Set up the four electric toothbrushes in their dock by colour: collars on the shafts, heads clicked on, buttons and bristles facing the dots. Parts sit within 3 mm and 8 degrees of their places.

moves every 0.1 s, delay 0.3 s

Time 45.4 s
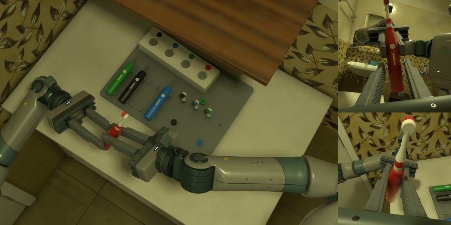C570 R462756331422540547560528575026e599735289 L463763328574472438432469433040e371790295

R516503510499508498500 L482506514
R522508520498513497500 L486505511500499501500
R528512530497518496500 L492503506
R532516537497522495500 L496502503
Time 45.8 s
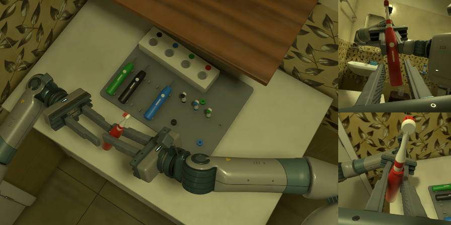C570 R464755331422540549561528574026e600735287 L459764331574472438432469433040e371788297

R534518540497524494500 L499501501500499501500
R535518540496525494500
R536518541496525494500 L500500500500499502500
R537518540496525494500 L500500500
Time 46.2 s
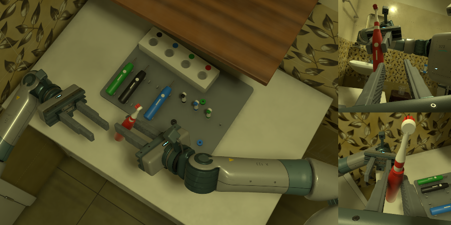C570 R475761343438546563578527557026e600736288 L456766334575473439433468433040e371787297

R537519540497525494500 L500500500500499502500
R537519539497525494500 L500501500
R537518539497525494500 L500501500501499501500
R537518538497525494500 L500500500501499501500
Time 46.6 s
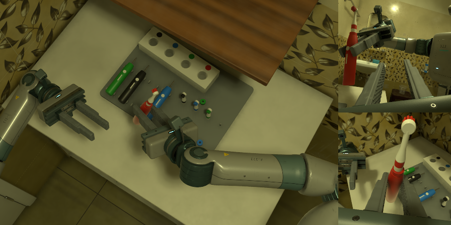C570 R486767356460553575592524532026e597737291 L456766334576474440435467432040e370787297

R537518537497525494500 L500500501
R537518537497525494500 L500500500500499501500
R537517537497525494500 L500500500500499501500
R537517536496525494500e473499518 L500500500500499502500
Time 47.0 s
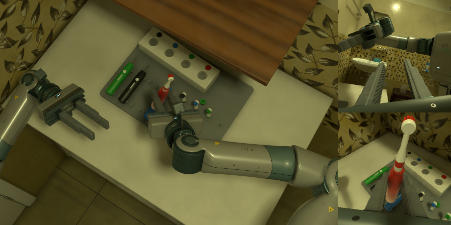C570 R497773367482557580598519509026e591738295 L456767335576475440436466431040e369787297

R537517535496525494500 L500500500
R537516535496525494500 L500500500500499501500
R536517534497525494500 L500500500500498501500
R535517534497524494500 L500500500
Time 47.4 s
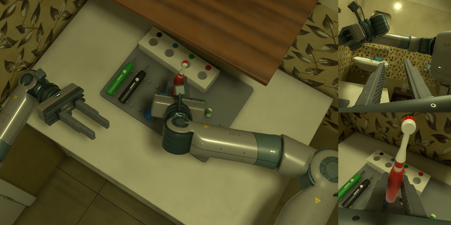C570 R511780381511561578597511477026e584739301 L456767336578477441437465431040e369786297

R533517532497523494500 L500500500
R530516528497521495500 L500500500501499501500
R523514521498516496500 L500500500
R516511513499511497500
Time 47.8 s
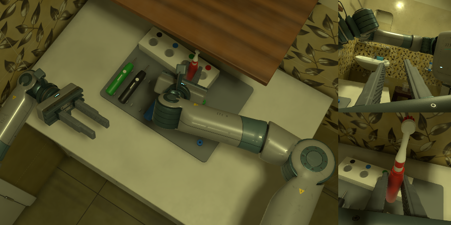C570 R522786392536563569587504451026e574740306 L456767336579477443438465430040e368786297

R508507506 L500499499500500501500
hold
hold
hold
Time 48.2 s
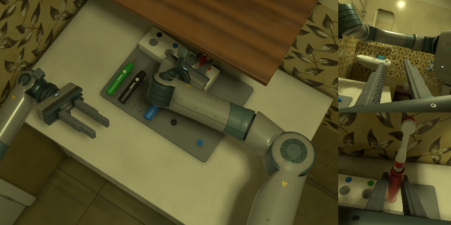C570 R529790398548563561579499439026e567742309 L456768336579478443439465429040e368786297

hold
R500500499
R500501499
R500504500
R500507500
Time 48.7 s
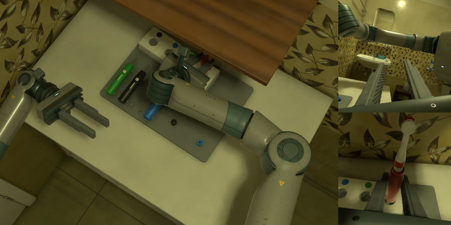C570 R529791398548563561579499438026e567742309 L456768336579479443439464429040e368786297

R499511500
R499513499
R500516499
R500517498
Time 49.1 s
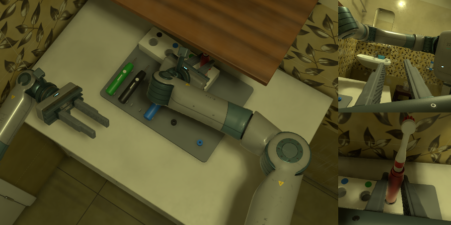C570 R529794399548563561579499438026e566743309 L456768336579479443439464429040e368786297

R501516498
R500513499500500501500
R500508499
R500505499500500501514
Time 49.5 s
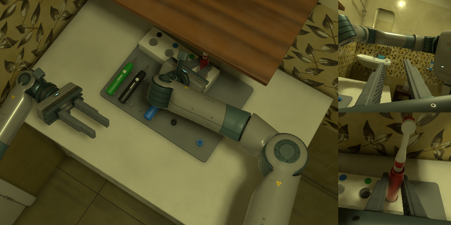C570 R529799399548563561579499438026e566747309 L456768336579479443439464429040e368786297

hold
hold
hold
hold
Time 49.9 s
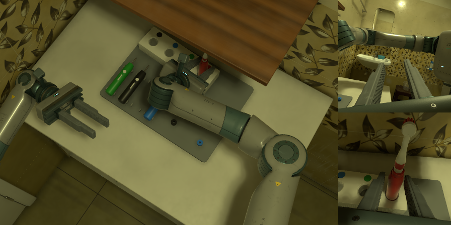C570 R529801399548563561579500438040e566748309 L456768336579479443439464429040e368786297

hold
R500498498
R498497495
R494495491
R489493484
R484490478 L501500499
R482488475 L501502502500498503500
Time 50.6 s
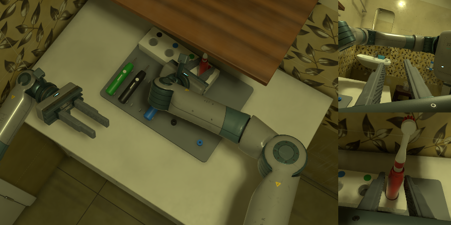C570 R529801398548563561579500438040e566748309 L456768336579479443439464429040e368786297

R484487476499500501497 L502505506501495506500
R489487480498500502500 L502510512501491511500
R494487484497501502500 L503513517501488515500
R498487488496501503500 L504517520501486518500
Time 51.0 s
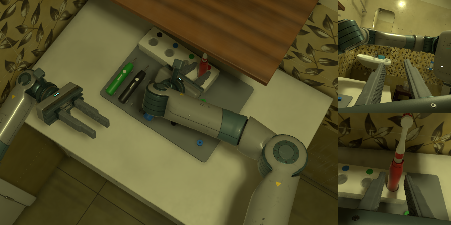C570 R523798391547563561579500439036e566747309 L457768337581481444441463428040e367785297

R500487489496501503496 L505518522502486519500
R501488490496501503500 L504519523502485519500
R501489490496501503500 L503519524502485520500
R501493491496501503500 L503519524502484520500
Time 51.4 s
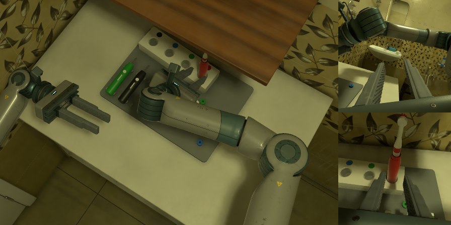C570 R521794387546566559579500438032e567745309 L458773342589494454456456422040e361782296

R501497492496501504500 L502519524502484520500
R502502493496501504500 L502519524502484520500
R503506494496501504500 L501519524502485520500
R504509494496501503500 L501518524502485520500
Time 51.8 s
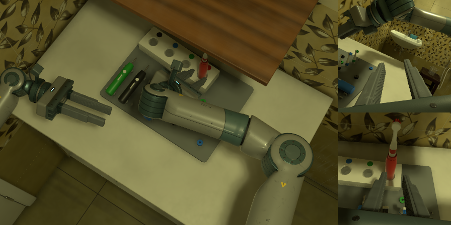C570 R522791384544570555578500437033e568743309 L459779350594515469480451415040e355776296

R504510494496501503500 L500518524502485520500
R504509494496501503500 L500519524502485520500
R503509493496501504500 L499518524502484520500
R503509493496501504500 L499518523502484520500
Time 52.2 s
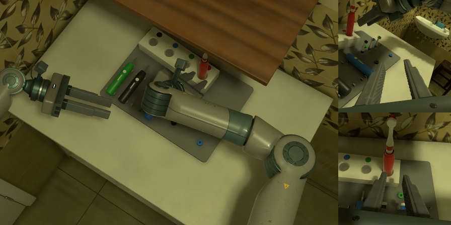C570 R523794382542575551577500436033e570745308 L459786359591539488509451413040e351768296

R503509494496502503500 L498518523502484520500
R504509494496502503500 L498518523502485520500
R504509494496501503500 L498517523502485520500e512468514
R504509494496501504500 L497517523502485520500e516467516
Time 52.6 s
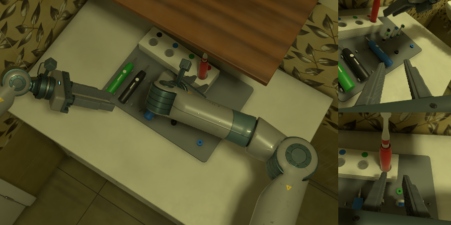C570 R523797381539579548577501436033e571746307 L459792366583556502531456416040e350759299

R503509493496501504500 L497516523502485520500
R503509493496501504500 L496517523502485520500
R502509494496501503500 L496516523502485520500
R503509494496501503500 L496516522502485520500
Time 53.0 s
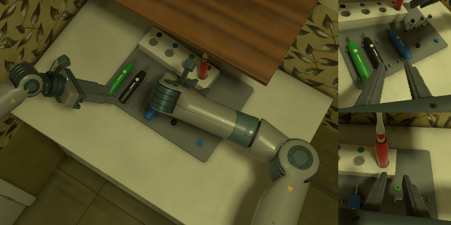C570 R525801379537583543575500434033e573748306 L458799375565574517556469423040e354749303

R503510494496501503500 L495515522502485520500
R503511494496501503500 L495514520502485519500
R502512494497501503500 L496511518502487517500
R502511495 L497508513502490513500
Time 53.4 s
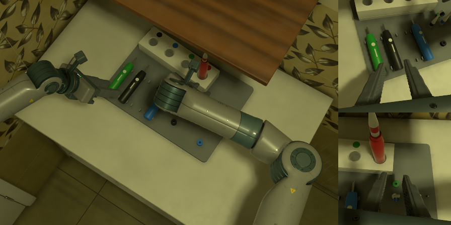C570 R525803378535585539575500433033e574749305 L457804382546585526571482432040e363741308

R501510497499500502500 L498505508502493509500
R500506498499500501500 L498502504
hold
hold
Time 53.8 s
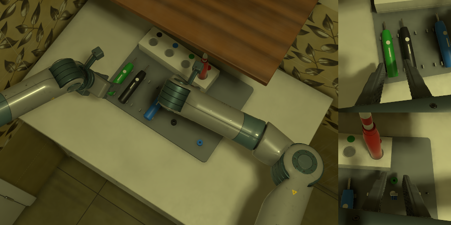C570 R526807376532587536574500433033e575751304 L456808388527591533581497442040e373737312

hold
R500499499
hold
hold
